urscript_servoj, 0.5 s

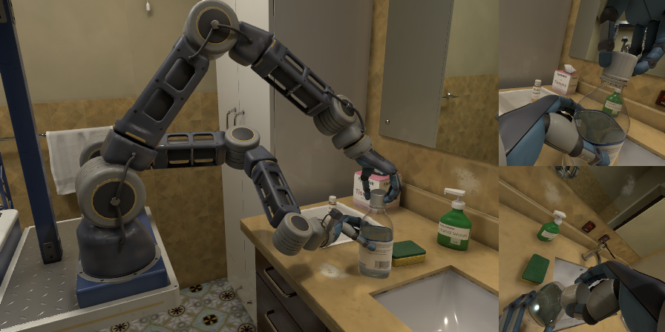R joints -6 32 -15 100 -36 21 66, 777 -234 207, 1 0 -100, 77 -63 1, 29, tips 8 17 104, 18 57 105, 4 61 106, -10 52 102. L joints -3 88 65 94 18 -96 8, 769 -222 98, 78 -49 -39, -57 -81 -11, 63, tips 11 4 105, 18 -72 105, 4 -72 106, -11 -70 103. Torso joints 548. Camera 208 -820 519, 37 88 -29, 92 -39 -3
servoj([-0.1021, 0.5613, -0.2558, 1.7368, -0.6329, 0.3687, 1.1495]) # right
rq_move(163) # right
set_thumb([0.008, 0.017, 0.104]) # right
set_index([0.018, 0.057, 0.105]) # right
set_middle([0.004, 0.061, 0.106]) # right
set_ring([-0.010, 0.052, 0.102]) # right
servoj([-0.0585, 1.5432, 1.1365, 1.6472, 0.3121, -1.6716, 0.1422]) # left
rq_move(54) # left
set_thumb([0.011, 0.004, 0.105]) # left
set_index([0.018, -0.072, 0.105]) # left
set_middle([0.004, -0.072, 0.106]) # left
set_ring([-0.011, -0.070, 0.103]) # left
set_torso([0.548])

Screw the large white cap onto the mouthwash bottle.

servoj([-0.1080, 0.5655, -0.2602, 1.7358, -0.6300, 0.3777, 1.1602]) # right
rq_move(98) # right
set_thumb([0.009, 0.004, 0.103]) # right
set_index([0.018, 0.071, 0.105]) # right
set_middle([0.004, 0.073, 0.105]) # right
set_ring([-0.011, 0.069, 0.102]) # right
servoj([-0.0654, 1.5459, 1.1376, 1.6396, 0.3161, -1.6815, 0.1431]) # left
rq_move(0) # left
set_thumb([0.012, 0.015, 0.101]) # left
set_index([0.018, -0.091, 0.103]) # left
set_middle([0.004, -0.091, 0.105]) # left
set_ring([-0.011, -0.089, 0.103]) # left
